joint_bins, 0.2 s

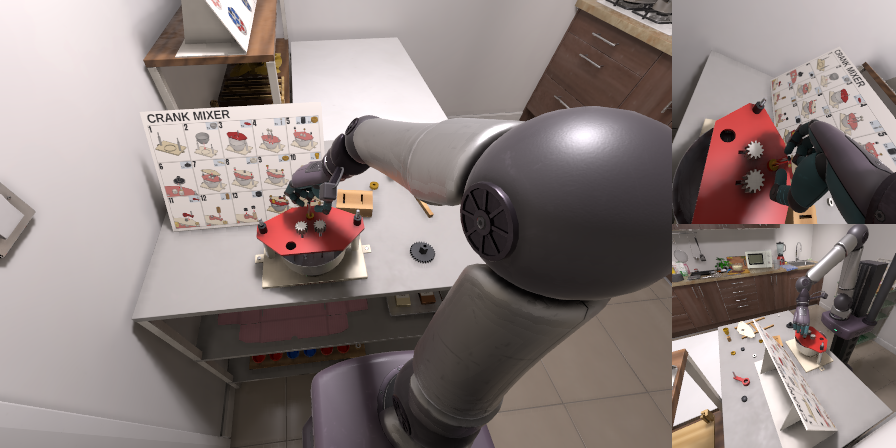R joints -12 8 -5 111 44 45 -81, 456 153 138, 1 0 -100, 50 87 1, 13, tips 18 27 106, 17 66 108, 6 43 74, -10 40 66, -22 39 60. Torso joints 614. Base. Camera 17 146 633, 62 -7 -78, -11 -99 0

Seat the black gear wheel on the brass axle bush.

133 121 124 125 124 141 128 35 128 128 128 128 128 128 128 128 128 128 128 128 128 128 128 128 128 128 128
